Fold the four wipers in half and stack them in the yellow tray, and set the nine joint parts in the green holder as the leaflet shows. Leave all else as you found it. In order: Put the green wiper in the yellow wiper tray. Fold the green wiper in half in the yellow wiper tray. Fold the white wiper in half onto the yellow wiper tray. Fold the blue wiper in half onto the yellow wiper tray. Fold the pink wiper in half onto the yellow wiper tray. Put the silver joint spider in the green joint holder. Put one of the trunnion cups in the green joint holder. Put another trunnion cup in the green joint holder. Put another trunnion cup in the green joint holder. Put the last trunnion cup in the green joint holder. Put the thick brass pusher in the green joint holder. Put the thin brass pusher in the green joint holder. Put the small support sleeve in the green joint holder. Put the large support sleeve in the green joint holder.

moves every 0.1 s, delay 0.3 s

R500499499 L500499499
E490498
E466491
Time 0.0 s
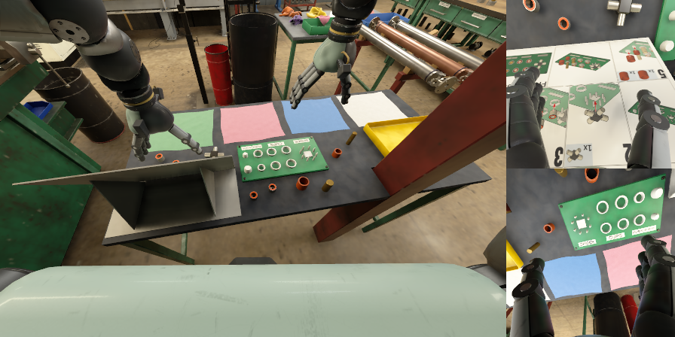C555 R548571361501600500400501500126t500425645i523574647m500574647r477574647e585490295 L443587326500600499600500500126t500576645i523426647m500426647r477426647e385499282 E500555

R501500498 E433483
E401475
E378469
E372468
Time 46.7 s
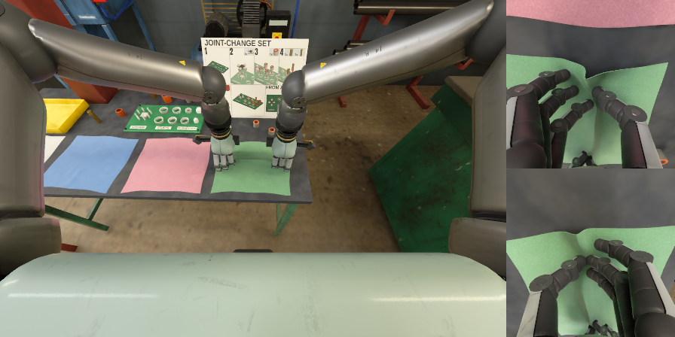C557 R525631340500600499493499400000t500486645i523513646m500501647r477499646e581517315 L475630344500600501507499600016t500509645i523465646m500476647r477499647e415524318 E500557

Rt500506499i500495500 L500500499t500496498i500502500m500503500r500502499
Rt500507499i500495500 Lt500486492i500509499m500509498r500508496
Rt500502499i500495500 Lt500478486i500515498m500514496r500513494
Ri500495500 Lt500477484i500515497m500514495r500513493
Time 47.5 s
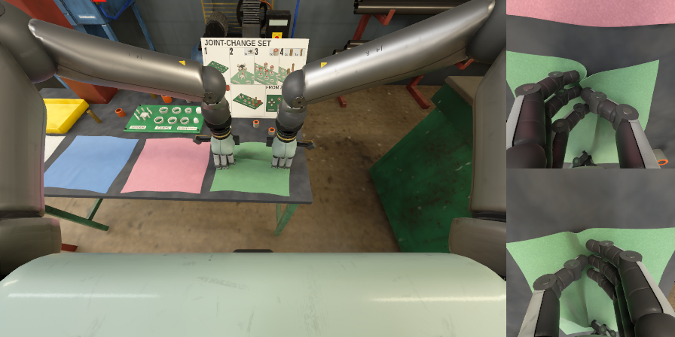C557 R525631341500600500493500400000t500488646i523503647m500503648r477499647e581517315 L475630344500600500507500600000t500495640i523479644m500481646r477503645e415524318 E500557

R501501498t500526484i500493496r500492496 Lt500485490
Rr500497498
Rt500522486r500499500 Lm500516495
hold
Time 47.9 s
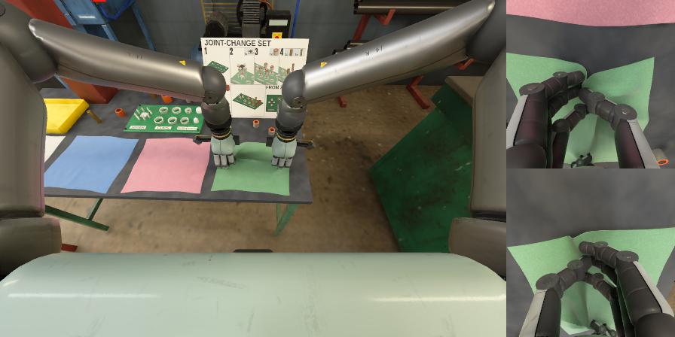C557 R525631341500600499493499400000t500495643i523492640m500505648r477487640e581517315 L475630344500600500507500600000t500493639i523483643m500480646r477505644e415524318 E500557

Ri500500501 Li500501500
hold
hold
Ri500499499m500479490
Ri500499499
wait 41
Lt500485490
hold
Lt500485489
Lm500517494
hold
hold
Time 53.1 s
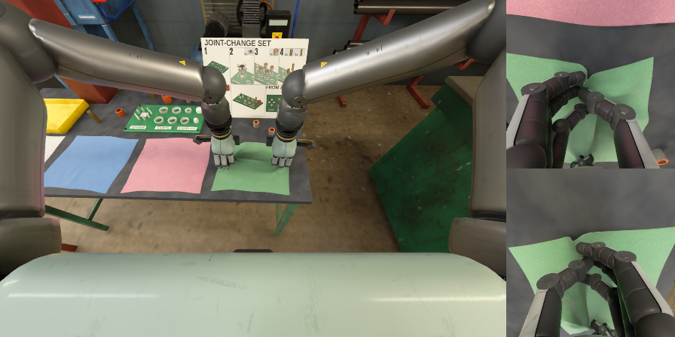C557 R525631341500600499493499400000t500496643i523491640m500506648r477486640e581517315 L475630344500600500507500600000t500492640i523484643m500479647r477505644e415524318 E500557

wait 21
R501500497 L499497499
R501497497 L499495499
R500494498 L498493499
R499491499 L499491499t500488491
R500489499501500500500 L500489499i500501500r500502499
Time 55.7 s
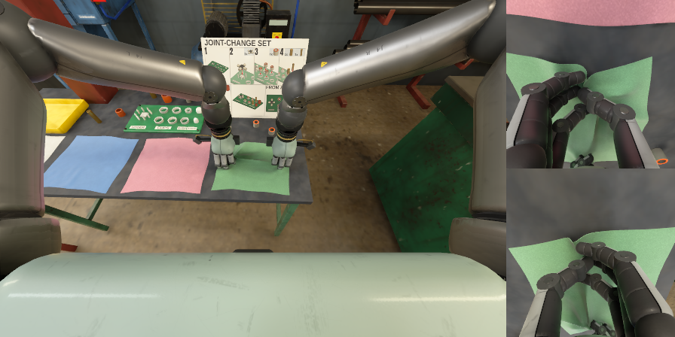C557 R525631340500600499493499400000t500496643i523491640m500507648r477486640e581517315 L475630344500600500507500600000t500491639i523484643m500480647r477506644e415524317 E500557

R500489499 L500489499
R500491499 L500490499
R501492499 L500492500
R501493499 L500494500500499501500
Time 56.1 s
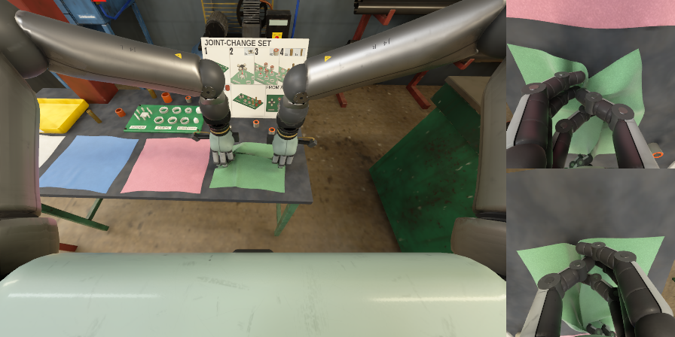C557 R525627340500600500493500400000t500497642i523491640m500507649r477486640e582514313 L474625344500600500507500600000t500489638i523485643m500480646r477513640e414522316 E500557

R500495499t500508496i500506504m500488494r500511504 L500495499
L501497499500500500500
Rt500505498i500507504m500489495r500510504
Rt500503498m500491496r500506503
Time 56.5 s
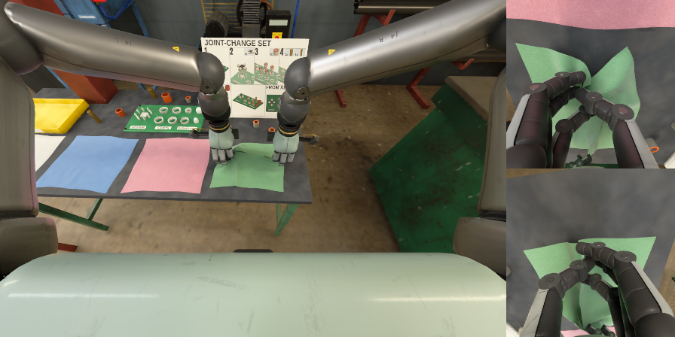C557 R525624340500600500493500400000t500498642i523491640m500508649r477486640e583513312 L474623344500600500506500600000t500489638i523485643m500480646r477513640e414520316 E500557

Rt500500499i500504502m500493497r500505502
Rt500496501i500505502m500496498r500506502
Rt500497500m500496498r500504501
Ri500503501r500503501
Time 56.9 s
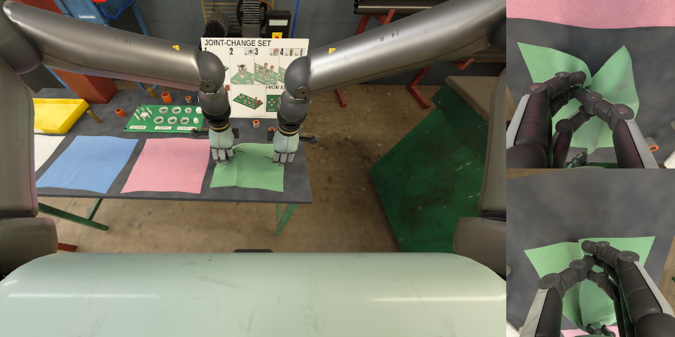C557 R525624340500600500493500400000t500496643i523499644m500508648r477498645e583513312 L475623344500600500507500600000t500489638i523485643m500480646r477513640e414520316 E500557

R499499499t500491501i500510502m500506500r500510502
R498499500t500477502i500522502m500520501r500522502
R497499500t500471502i500533501m500525500r500532501
R496500501500499500500t500472500i500525500m500527499r500525500
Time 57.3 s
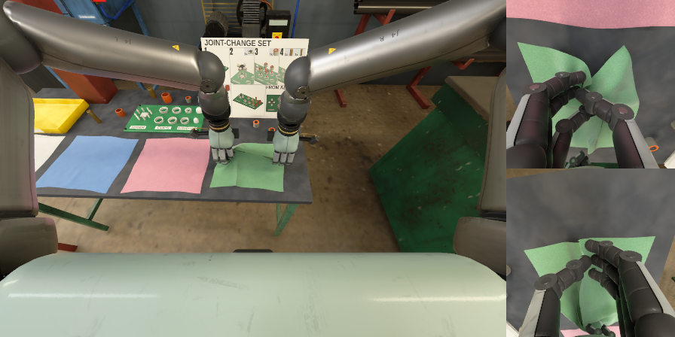C557 R525624340500600500493500400000t500492643i523502646m500507648r477503646e583513312 L475623344500600500507500600000t500489638i523485643m500480646r477513640e414520316 E500557

R496500501t500482499i500519499r500519499
R496500500
R497499500500499500500
R497499500t500499500m500501499
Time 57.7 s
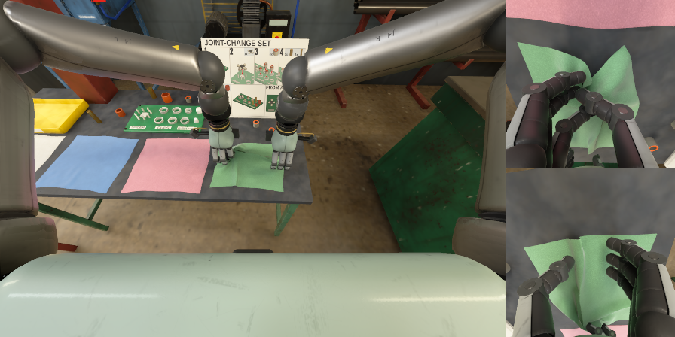C557 R523624341500600500494500400050t500465645i523532648m500533648r477532648e581513313 L475623344500600500507500600000t500489638i523485643m500480646r477513640e414520316 E500557

R496499501
R496500501
R496500501500499500500
R496500500
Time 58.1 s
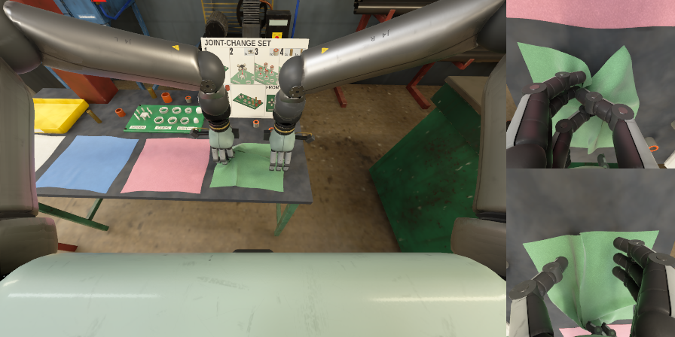C557 R522624341500600499495499400062t500459645i523539647m500539647r477539647e579513314 L475623344500600500507500600000t500489638i523485643m500480646r477513640e414520316 E500557

R496499500
R497499500
R497500500500499500500
R497500500
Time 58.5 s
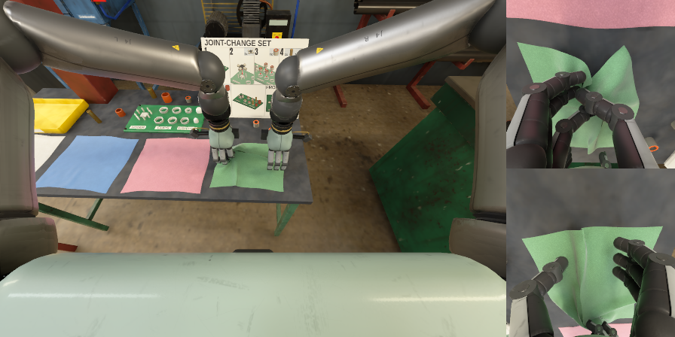C557 R520624342500600499496499400062t500459645i523539647m500539646r477539647e578513314 L475623344500600500507500600000t500489638i523485643m500480646r477513640e414520316 E500557

R498500500
R499500500
R499501499
R500503499
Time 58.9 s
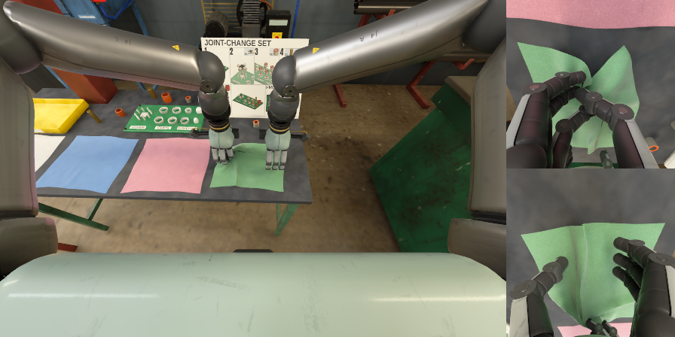C557 R519624343500600499496499400062t500459645i523539647m500539646r477539647e577514315 L475623344500600500507500600000t500489638i523485643m500480646r477513640e414520316 E500557

R500506499
R500508499
R500508499
R501508499
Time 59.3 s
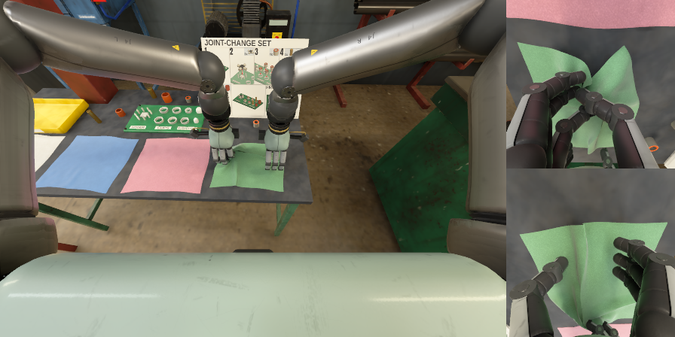C557 R519626343500600499496499400062t500459645i523539647m500539646r477539647e576514315 L475623344500600500507500600000t500489638i523485643m500480646r477513640e414520316 E500557

R501507499
R500506499
R500505499e495502502
R500503499
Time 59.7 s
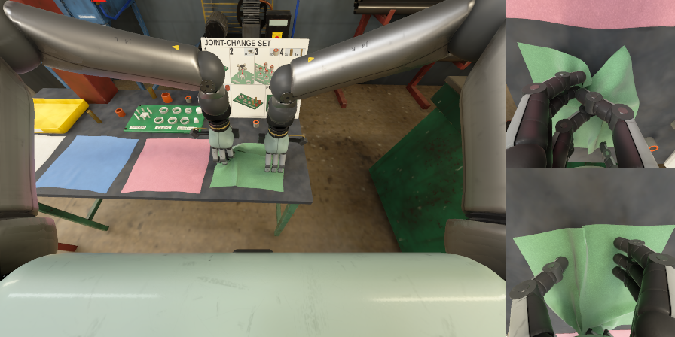C557 R519630343500600499496499400062t500459645i523539647m500539646r477539647e576517316 L475623344500600500507500600000t500489638i523485643m500480646r477513640e414520316 E500557

R500501499
hold
L500499499
hold
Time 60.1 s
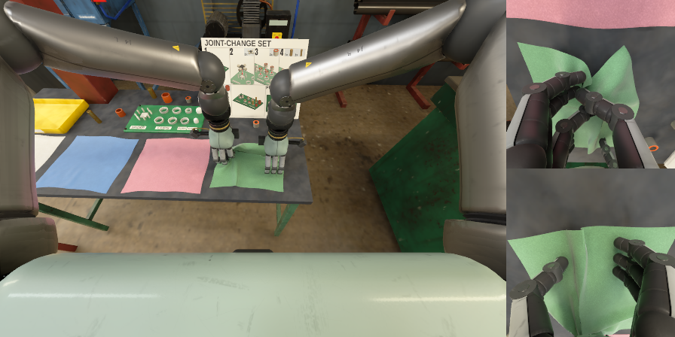C557 R519632343500600499496499400062t500459645i523539647m500539646r477539647e575517317 L475623344500600500507500600000t500489638i523485643m500480646r477513640e414520316 E500557

Rt500502500i500498500m500498500r500498500
Rt500505500i500495500m500495500r500495500
Rt500509500i500491500m500491500r500491500
Rt500512500i500488500m500489500r500488500
Rt500512500i500488500m500488500r500488500
Rt500512500i500488500m500488500r500488500
Rt500513500i500487500m500495500r500494500
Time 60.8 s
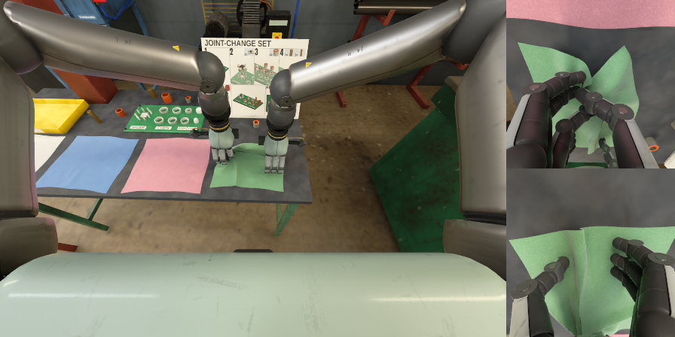C557 R518632343500600499496499400053t500462645i523536647m500533646r477534647e575517317 L475623344500600500507500600000t500489638i523485643m500480646r477513640e414520316 E500557

Rt500508499i500494499m500495500r500494499
Rt500506499i500499499m500497500
Rt500502499i500497499m500499500r500499500
Rt500505499i500496500m500499500r500498500
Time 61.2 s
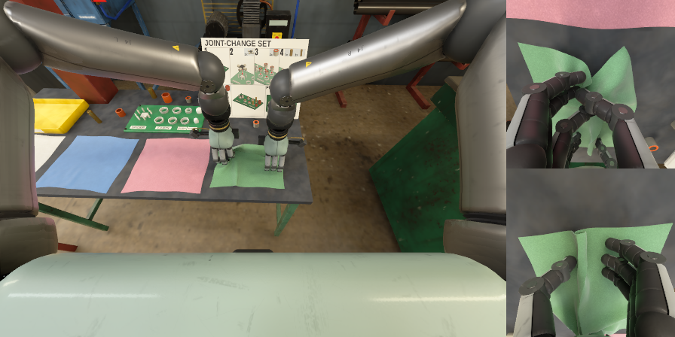C557 R518631343500600499496499400032t500473645i523527648m500522646r477522647e575517317 L475623344500600500507500600000t500489638i523485643m500480646r477513640e414520316 E500557

Rt500508498i500494499m500498499r500497499
hold
Rt500506498i500494499m500497499r500497499
Rt500504499i500495499
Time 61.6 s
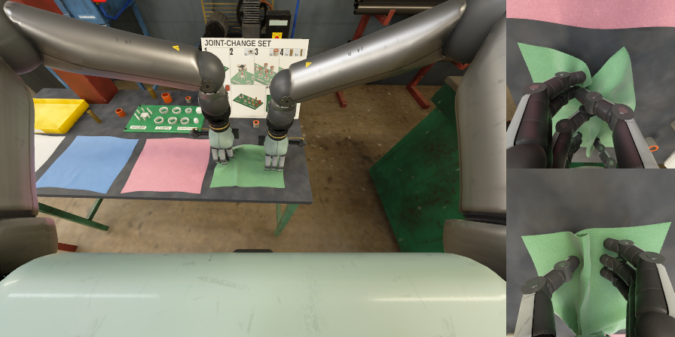C557 R518632343500600499496499400025t500478644i523525647m500520646r477519646e575517317 L475623344500600500507500600000t500489638i523485643m500480646r477513640e414520316 E500557

Rm500498500r500498500
Rt500502500i500495499m500498500r500498500
Rt500502500
Rm500498500
Ri500496500
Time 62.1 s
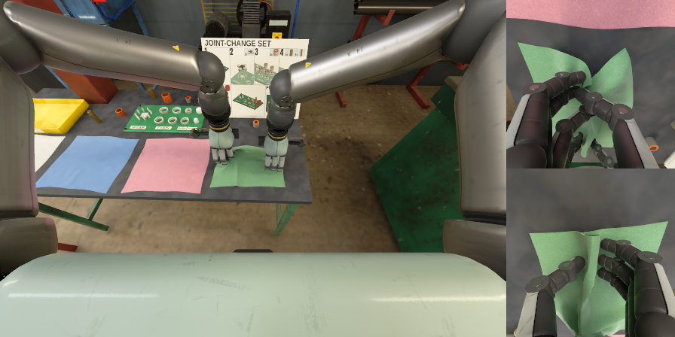C557 R518632343500600499496499400015t500484643i523522646m500517646r477516645e575518317 L475623344500600500507500600000t500489638i523485643m500480646r477513640e414520316 E500557

Rt500499500i500497500
Rt500498501m500501500
Rt500500501i500496499m500499500r500499500
Rt500502500r500498500
Rt500503499
Rt500503499i500496500m500498500r500498500
Rt500503499
